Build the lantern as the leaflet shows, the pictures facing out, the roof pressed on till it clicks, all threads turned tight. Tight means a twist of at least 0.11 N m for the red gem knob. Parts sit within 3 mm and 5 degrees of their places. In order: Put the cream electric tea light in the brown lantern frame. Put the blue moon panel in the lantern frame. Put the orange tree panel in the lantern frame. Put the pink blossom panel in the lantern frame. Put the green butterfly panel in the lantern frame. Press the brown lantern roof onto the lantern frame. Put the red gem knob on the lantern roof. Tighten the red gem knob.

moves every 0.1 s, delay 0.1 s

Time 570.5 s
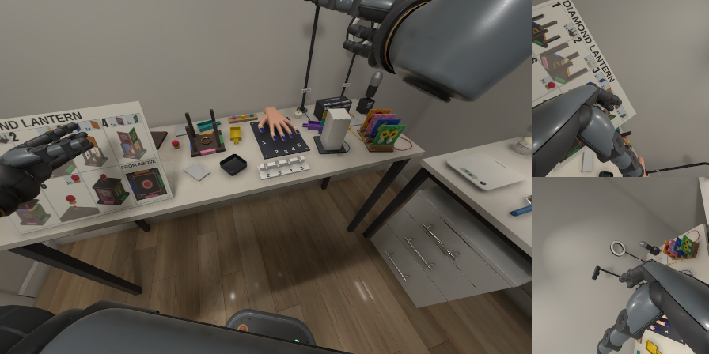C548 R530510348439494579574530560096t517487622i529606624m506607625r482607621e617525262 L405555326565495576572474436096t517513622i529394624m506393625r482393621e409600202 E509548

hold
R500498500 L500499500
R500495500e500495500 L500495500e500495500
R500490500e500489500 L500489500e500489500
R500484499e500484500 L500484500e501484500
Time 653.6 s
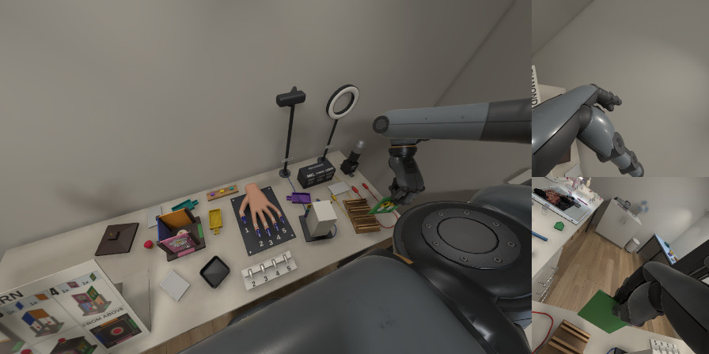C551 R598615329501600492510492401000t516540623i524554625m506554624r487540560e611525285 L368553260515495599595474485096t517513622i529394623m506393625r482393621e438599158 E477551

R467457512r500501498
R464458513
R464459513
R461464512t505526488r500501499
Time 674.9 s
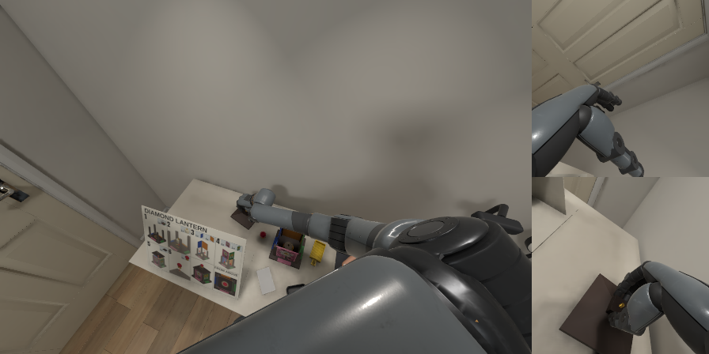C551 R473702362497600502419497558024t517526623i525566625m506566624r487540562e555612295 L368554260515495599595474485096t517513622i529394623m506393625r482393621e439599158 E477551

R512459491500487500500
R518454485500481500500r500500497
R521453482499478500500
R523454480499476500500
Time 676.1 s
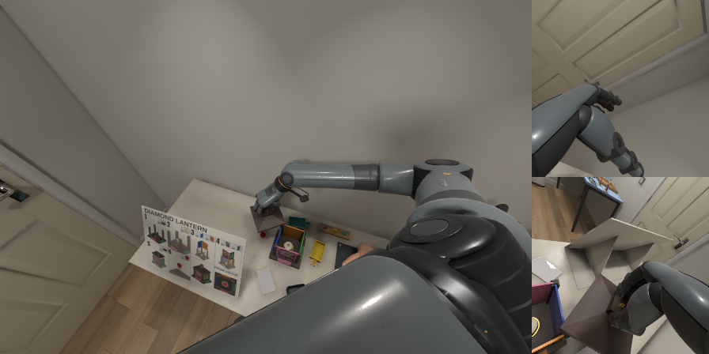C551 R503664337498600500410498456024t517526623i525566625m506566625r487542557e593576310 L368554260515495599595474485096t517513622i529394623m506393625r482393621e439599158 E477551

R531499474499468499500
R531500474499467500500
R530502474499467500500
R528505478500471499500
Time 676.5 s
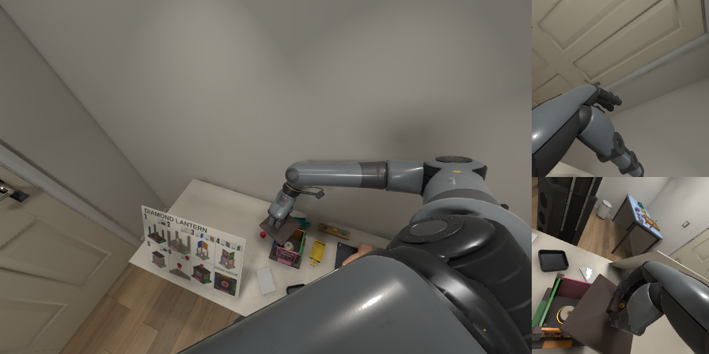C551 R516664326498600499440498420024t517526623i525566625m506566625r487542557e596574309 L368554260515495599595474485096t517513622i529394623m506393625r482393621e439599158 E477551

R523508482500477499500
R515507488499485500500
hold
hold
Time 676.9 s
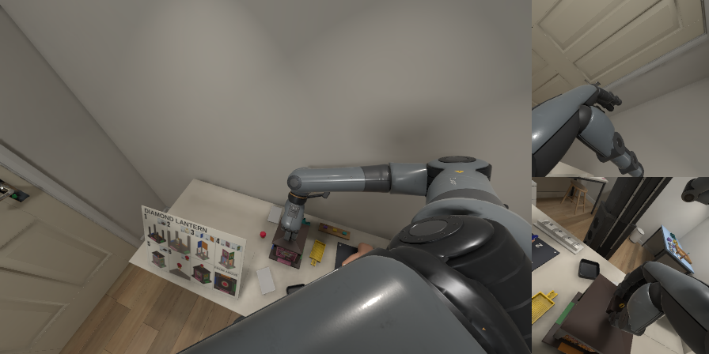C551 R524667319498600499466498406024t517526623i525566625m506566625r487542557e596574308 L368554260515495599595474485096t517513622i529394623m506393625r482393621e439599158 E477551

hold
R499505499500499500500
R498511498499499500500
R498512498499499500500
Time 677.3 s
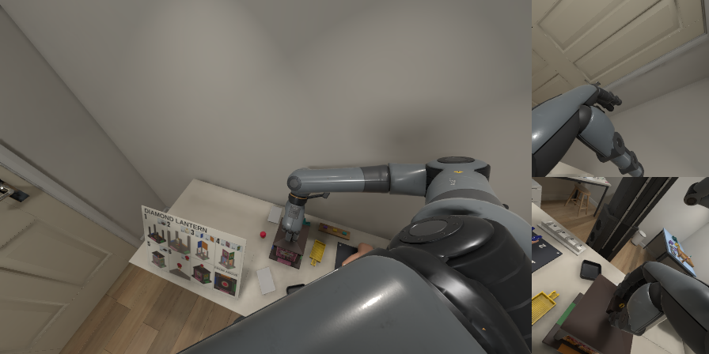C551 R524668319498600498467498406024t517526623i525566625m506566625r487542557e595576308 L368554260515495599595474485096t517513622i529394623m506393625r482393621e439599158 E477551

R499509499
R500508500
R500506500
R500504500
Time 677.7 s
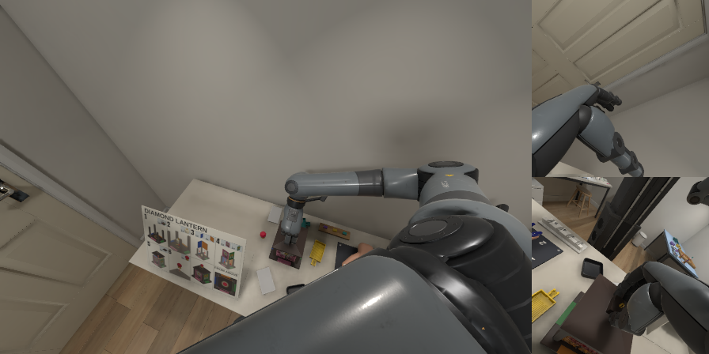C551 R524673319498600498467497406024t517526623i525566625m506566625r487542557e594578308 L368554260515495599595474485096t517513622i529394623m506393625r482393621e439599158 E477551

hold
hold
hold
R500503499
R500506499
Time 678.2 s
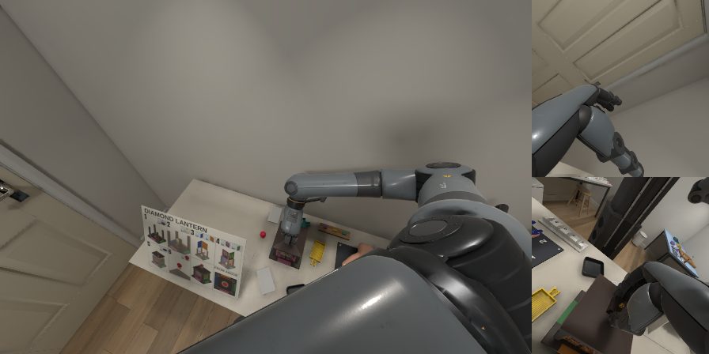C551 R524673319498600498467497406024t517526623i525566625m506566625r487542557e594578308 L368554260515495599595474485096t517513622i529394623m506393625r482393621e439599158 E477551

R500509499
R500512499
R500513499
R500513499
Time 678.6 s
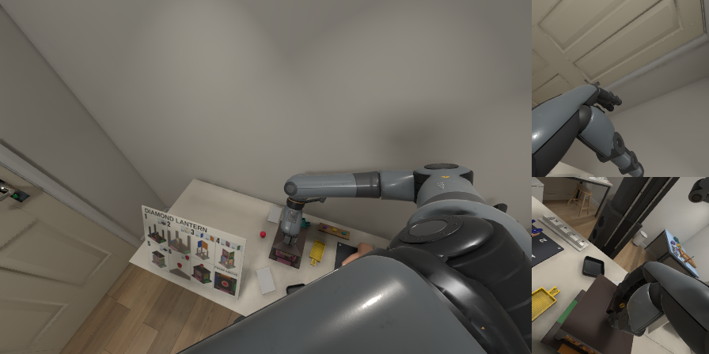C551 R523675320498600498467498406023t517525623i525565624m506565624r487542557e593579309 L368554260515495599595474485096t517513622i529394623m506393625r482393621e439599159 E477551

hold
L499500502
R500508500
R500503500
R500499500
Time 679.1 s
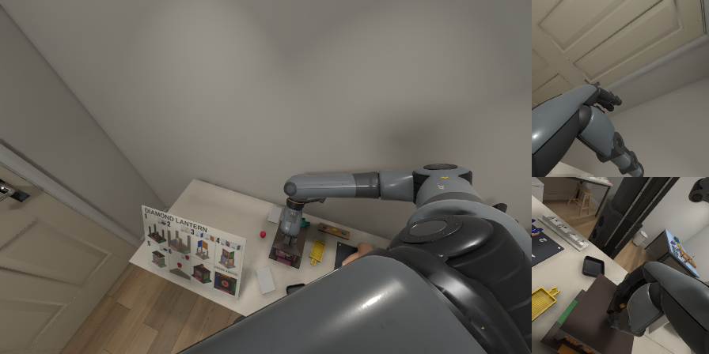C551 R523674319498600498467498406024t517524623i525565624m506564623r487542557e593579309 L368554260515495599595474485096t517513622i529394623m506393625r482393621e439599159 E477551

R500495500e502494502
R500492500 L500499501
R500491500
R500494499
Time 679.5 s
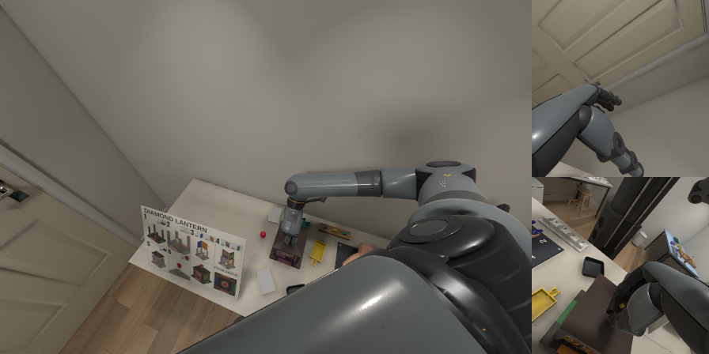C551 R524672318498600498467497406024t517525623i525565624m506565624r487542557e594577308 L368553260515495599595474485096t517513622i529394623m506393625r482393621e438599158 E477551

hold
L500501499
hold
R500498500
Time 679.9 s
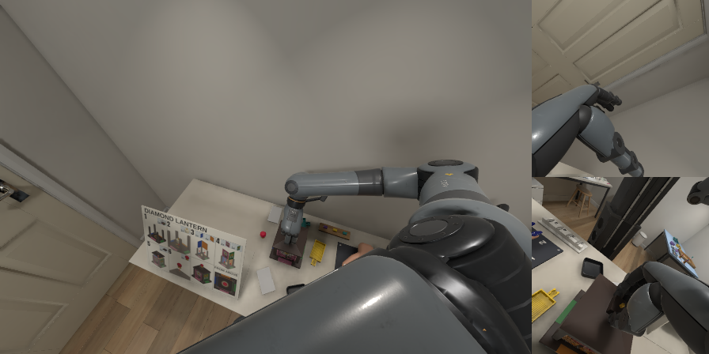C551 R524672319498600498467497406024t517525623i525565624m506565624r487542557e594577308 L368553260515495599595474485096t517513622i529394623m506393625r482393621e438599158 E477551

hold
L500500499
hold
hold
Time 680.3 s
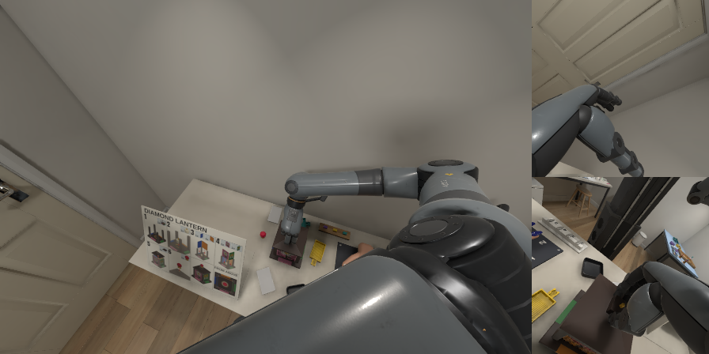C551 R524672319498600498467497406024t517525623i525565624m506565624r487542557e594577308 L368553260515495599595474485096t517513622i529394623m506393625r482393621e438599158 E477551

hold
hold
hold
R500501499
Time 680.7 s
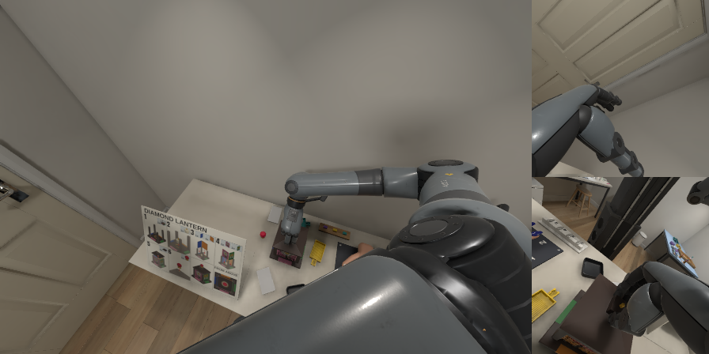C551 R524672319498600498467497406024t517525623i525565624m506565624r487542557e594577308 L368553260515495599595474485096t517513622i529394623m506393625r482393621e438599158 E477551

R500504499
R500503500
R499500500
hold
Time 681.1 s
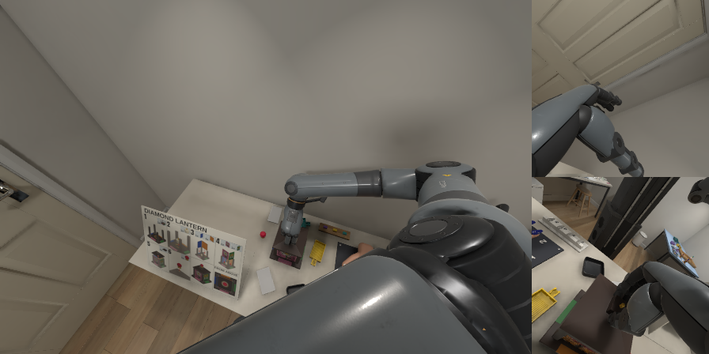C551 R524673319498600498467497406024t517525623i525565624m506565624r487542557e593578308 L368553260515495599595474485096t517513622i529394623m506393625r482393621e438599158 E477551

hold
Rt502525493i499488497m500488495r500501500
R500498499t501509498i500496499m500496498r500501500
Rt500499500i500501500m500501500r500499500
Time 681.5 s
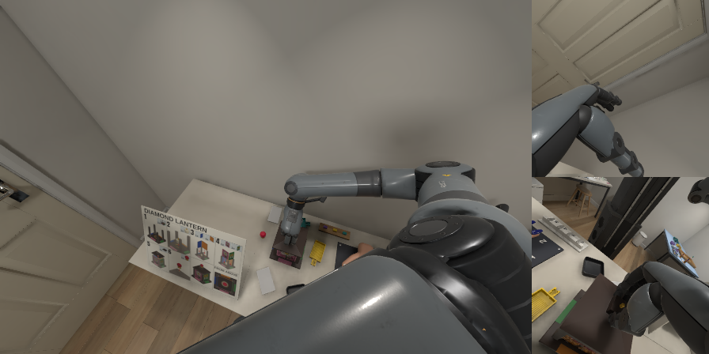C551 R524673319498600498467497406024t517524623i525565625m506565624r486543557e593578308 L368553260515495599595474485096t517513622i529394623m506393625r482393621e438599158 E477551

R500496500t500499500m500501500r500499500
R499487500t500499500i500502500m500502500
R497479501t500499500i500503500m500502500
R484479509t500496499i501506500m500506500r500500502
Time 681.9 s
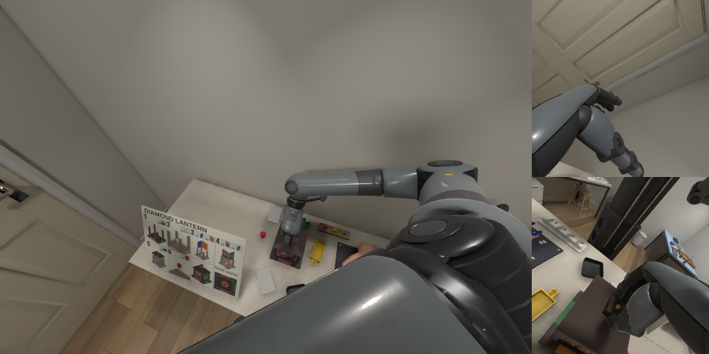C551 R523670319498600498467497406029t517522624i525567625m506567624r487542557e595575309 L368553260515495599595474485096t517513622i529394623m506393625r482393621e438599158 E477551

R468486517501500500500t500492500i501510500m500511500r500499505
R459499522501500499500t500494500m500509500r500499505
R457511524t500497500r500499506
R463526520501500499500i500502500r500499505
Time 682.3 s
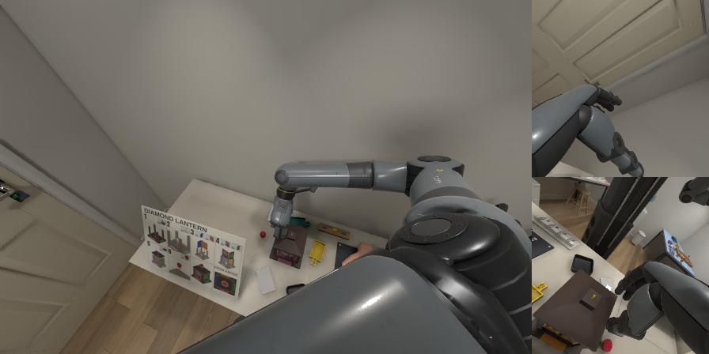C551 R510666326499600499467498406045t517515624i526577625m506577625r487541562e582581315 L368553260515495599595474485096t517513622i529394623m506393625r482393621e438599158 E477551

R472537515
R481542510r500500502e464521503
R486542507e467518500
R490536505
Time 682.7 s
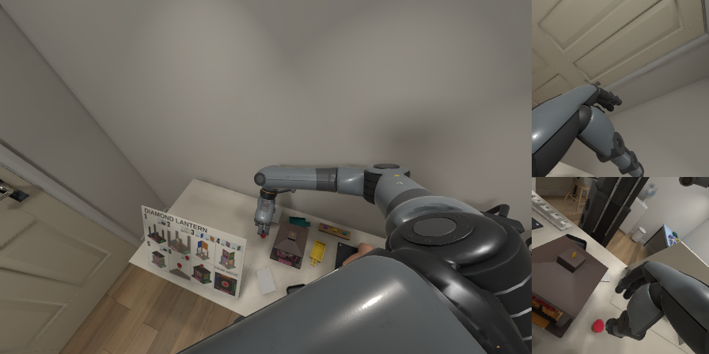C551 R499682332500600499467499406046t517515623i526578625m506578625r487540566e566591317 L368553260515495599595474485096t517513622i529394623m506393625r482393621e439599158 E477551

R492529504501500500500
R496516503
R499505501
hold
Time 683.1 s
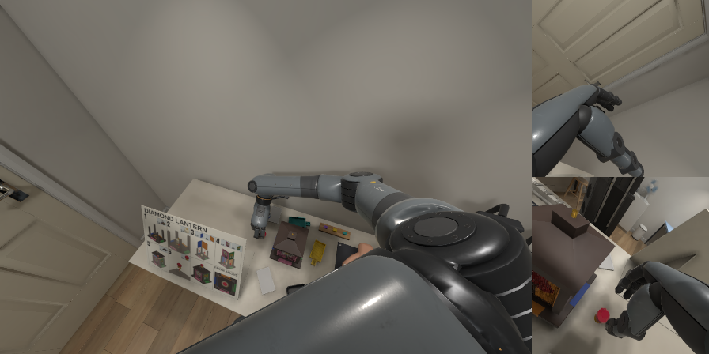C551 R496692334500600500467500406046t517515623i526578625m506578625r487540566e560595315 L368553260515495599595474485096t517513622i529394623m506393625r482393621e439599158 E477551

hold
hold
R500511499
R500522499
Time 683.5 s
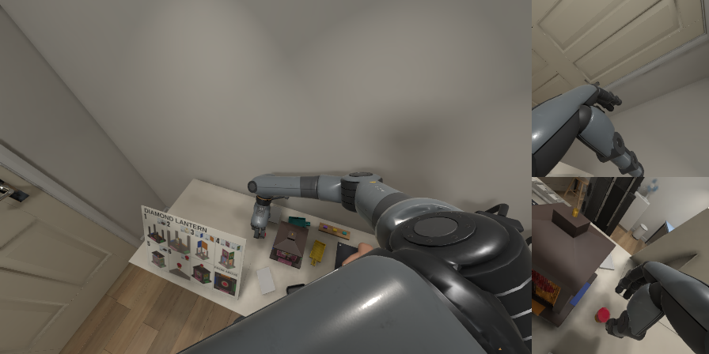C551 R495692334500600500467500406046t517515623i526578625m506578625r487540566e558595315 L368553260515495599595474485096t517513622i529394623m506393625r482393621e438599158 E477551

R500527498
R500526499
R500523499
R500517500
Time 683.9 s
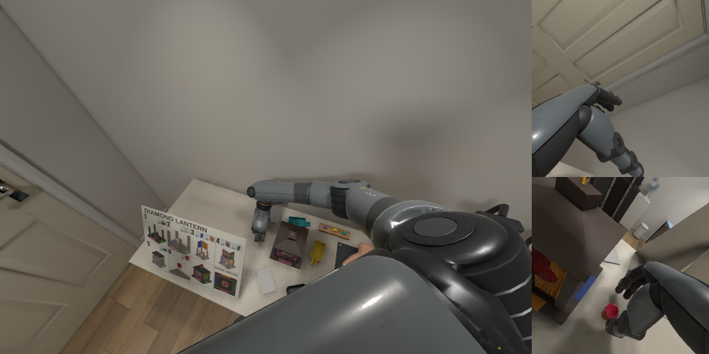C551 R496703333500600500467500406046t517515623i526578625m506578625r487540566e550600312 L368553260515495599595474485096t517513622i529394623m506393625r482393621e439599158 E477551

R500509500
hold
hold
hold
Rt500505500i500495500m500495500
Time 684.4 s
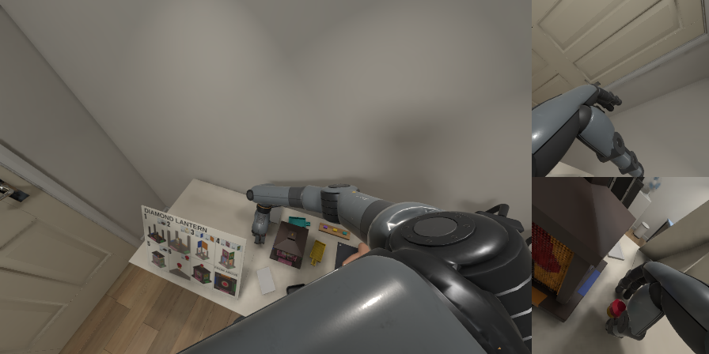C551 R496707333500600500467500406046t517515623i526578625m506578625r487540566e547601311 L368553260515495599595474485096t517513622i529394623m506393625r482393621e438599158 E477551

hold
Rt500505500i500495500m500495500
Rt500504500i500495500m500495500
Rt500504500i500495500m500495500
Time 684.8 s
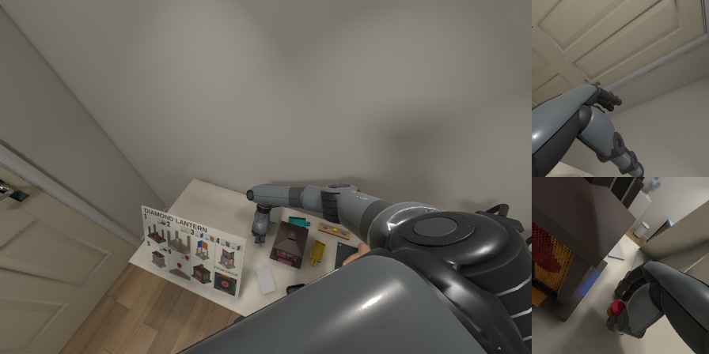C551 R496707333500600500467500406035t517520623i526572625m506572625r487540566e547601311 L368553260515495599595474485096t517513622i529394623m506393625r482393621e438599158 E477551

Ri500495500m500495500
Rt500504500i500495500m500495500
Rt500504500i500495500m500495500
Rt500504500i499495500m500495500
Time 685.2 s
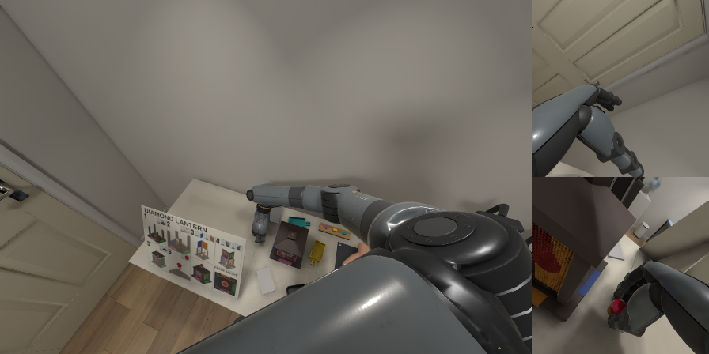C551 R496707333500600500467500406025t517524624i525565625m506566625r487540566e547601311 L368553260515495599595474485096t517513622i529394623m506393625r482393621e438599158 E477551

Rt500499500i499494500m500501500
Rt500504499i500498499m500498499
Rt501513497i500496498m500494497r500500498
Rt502518496i500494498m500492497r500500497
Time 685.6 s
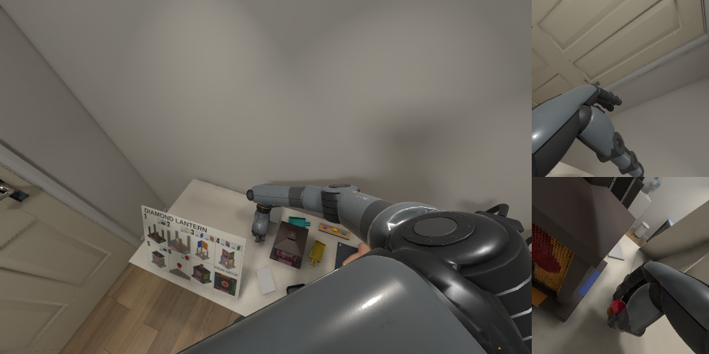C551 R496707333500600500467500406023t517524623i525563625m506565624r487540566e547601311 L368553260515495599595474485096t517513622i529394623m506393625r482393621e438599158 E477551

Rt501516496
R500493500r500500497
R500481500r500500497
R503467499500497500500t501514497e529485511
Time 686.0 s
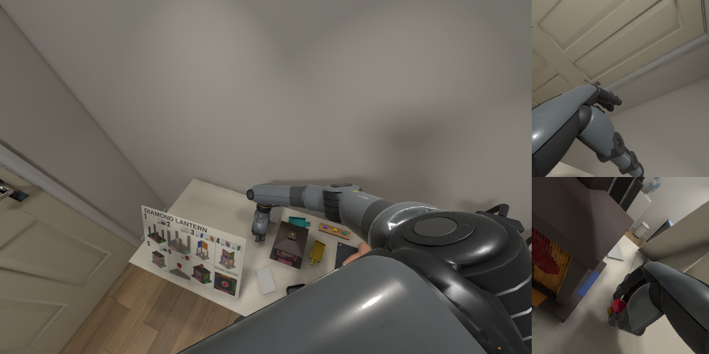C551 R496703333500600500467500406022t517526623i525563625m506565625r487540562e552600312 L368553260515495599595474485096t517513622i529394623m506393625r482393621e439599158 E477551

R506455497500491500500r500500497e532478514
R508447497500487500500t501515496i499492497m500491497
R509445496499485500500t502517495i499491497r500501497
R509444496499484500500t502520495m500490496
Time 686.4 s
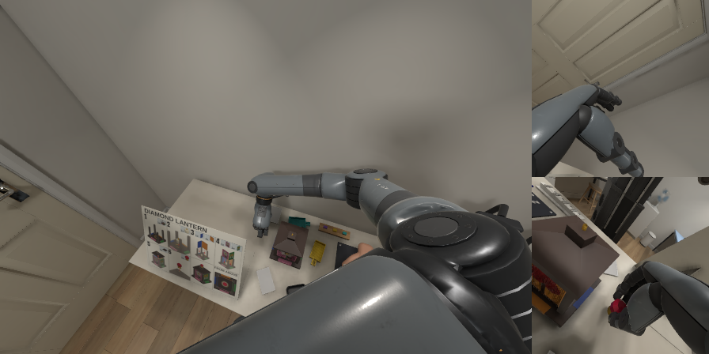C551 R499682332500600501484501401022t517525623i525563624m506565625r487541559e565590318 L368553260515495599595474485096t517513622i529394623m506393625r482393621e438599158 E477551

R509445496499484500500t502521494i499491497m500489496
R510446495499482499500r500501499
R512448494499479499500e512473510
R515455493499474500500
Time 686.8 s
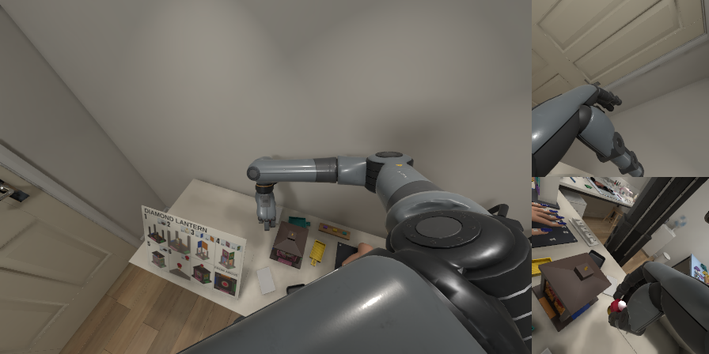C551 R504659329500600501511501401021t517526623i525563624m506565625r487542557e573579322 L368553260515495599595474485096t517513622i529394623m506393625r482393621e439599158 E477551

R518469492499470500500
R519483491499468499500
R519493491499467499500
R520501491499467499500
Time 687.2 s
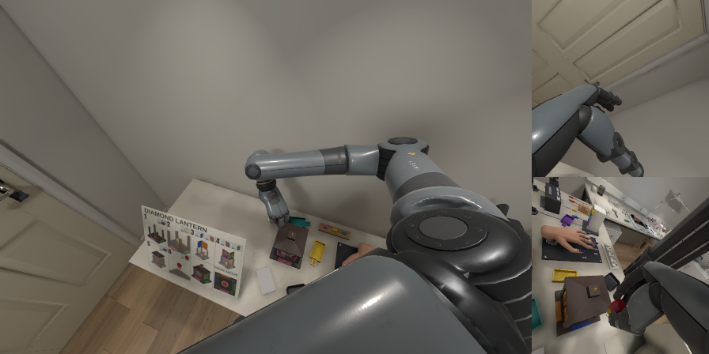C551 R512650326500600500554500416021t517526623i525563624m506565625r487542557e575573323 L368553260515495599595474485096t517513622i529394623m506393625r482393621e438599158 E477551

R520506490500467500500
R519511490500467500500e502492502
R520517490500467499500e500490504
R518519492500470499500e501496501
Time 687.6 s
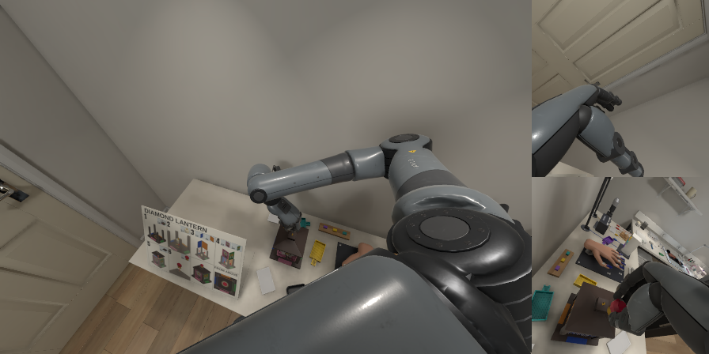C551 R520655322500600500588500452021t517526623i525563624m506565625r487542557e576570324 L368553260515495599595474485096t517513622i529394623m506393625r482393621e438599158 E477551

R514518493500477500500e502502498
R510514495500485500500
R505507497500493500500t502517495i499492497m500491496r500501499
Rt501514497i500494498m500492497
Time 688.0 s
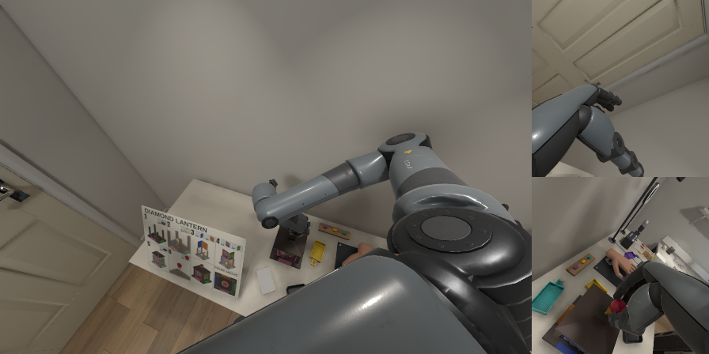C551 R525661319500600500597500475021t517526623i525563624m506565625r486542557e577571323 L368554260515495599595474485096t517513622i529394623m506393625r482393621e439599158 E477551

hold
hold
Re502503498
Re505511493
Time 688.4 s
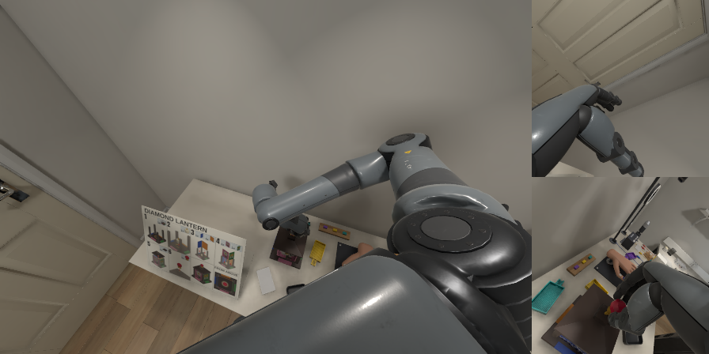C551 R525661319500600500597500475022t517525624i525563624m506565625r486543556e578572322 L368554260515495599595474485096t517513622i529394623m506393625r482393621e439599158 E477551

R500500500e507517489
Re508518488
hold
hold
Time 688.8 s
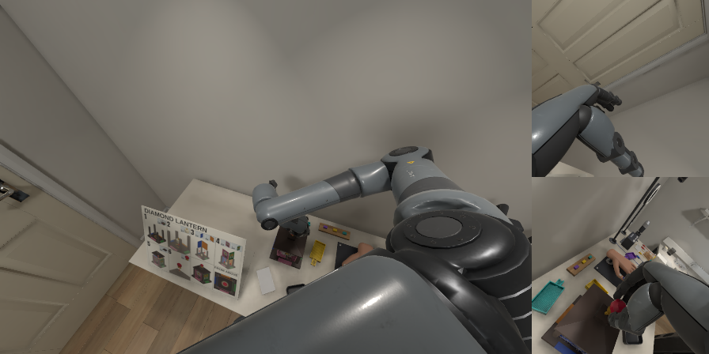C551 R525660319500600500597500475022t517525624i525563624m506565625r486543556e580578319 L368553260515495599595474485096t517513622i529394623m506393625r482393621e438599158 E477551

hold
hold
hold
hold
R501505500
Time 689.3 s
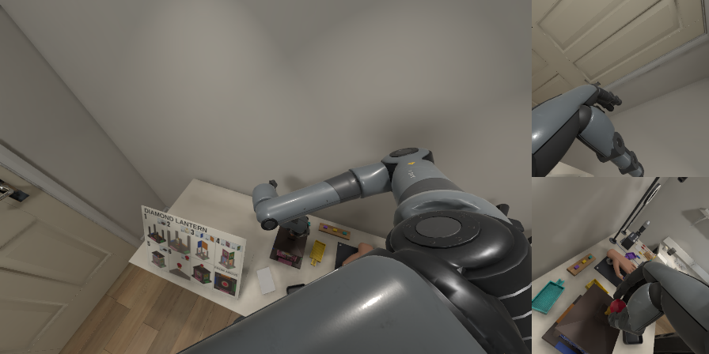C551 R525660319500600500597500475022t517525624i525563624m506565625r486543556e580578319 L368553260515495599595474485096t517513622i529394623m506393625r482393621e438599158 E477551

R500510500
R500510500e495500502
R500508500e495496504
R499507500e495496505
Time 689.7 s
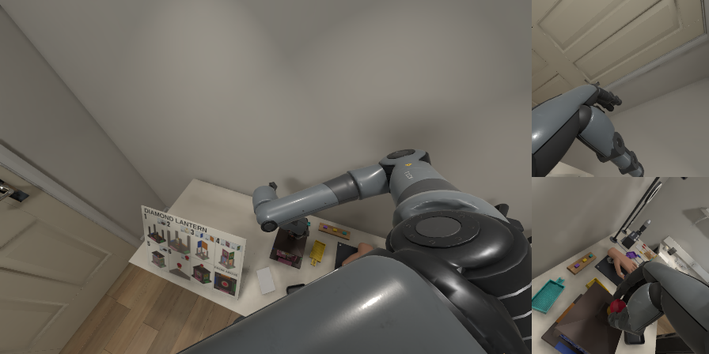C551 R525664320500600500597500475022t517525624i525563624m506565625r486543556e578578319 L368554260515495599595474485096t517513622i529394623m506393625r482393621e439599158 E477551

R499506500e495498504
R500504499
Rt502516496i499492498m500491497
Rt502518495i499491498m500490497
